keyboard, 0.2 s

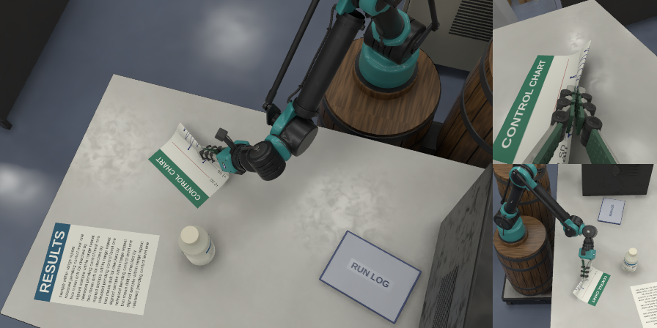R -235 1408 623, -70 61 38, 65 31 69, 1. Camera 1441, -8 92 38, 100 8 0

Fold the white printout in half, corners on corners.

> d2 f3 w1 i2 l2 z40
